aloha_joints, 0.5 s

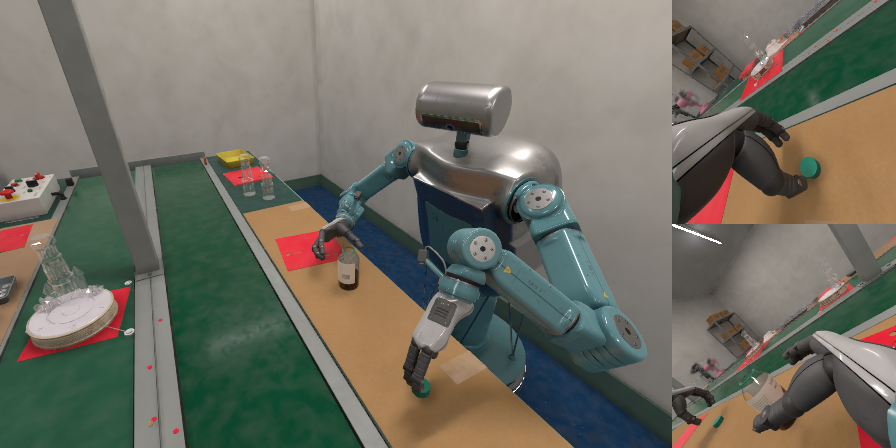R joints 44 45 -43 133 13 -29 122, 537 -35 80, 14 98 -11, 99 -14 0, 92, tips 15 -7 124, 21 100 126, 4 101 125. L joints 68 54 -24 120 42 -108 56, 582 354 69, 0 0 -100, -91 -42 0, 58, tips 15 -10 124, 24 -83 125, 7 -84 125. Torso joints 78. Camera 896 640 567, -40 -78 -47, -89 46 -2
[1.182, 0.943, -0.419, 2.098, 0.741, -1.889, 0.979, 0.61, 0.015, -0.010, 0.124, 0.024, -0.083, 0.125, 0.007, -0.084, 0.125, 0.769, 0.787, -0.758, 2.314, 0.228, -0.499, 2.128, 0.96, 0.015, -0.007, 0.124, 0.021, 0.100, 0.126, 0.004, 0.101, 0.125, 0.078]

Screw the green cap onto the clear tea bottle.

[1.159, 0.963, -0.442, 2.110, 0.739, -1.853, 0.999, 0.52, 0.015, -0.016, 0.124, 0.024, -0.078, 0.125, 0.007, -0.079, 0.125, 0.774, 0.729, -0.779, 2.292, 0.201, -0.522, 2.112, 0.88, 0.015, -0.002, 0.124, 0.021, 0.096, 0.126, 0.004, 0.096, 0.125, 0.078]
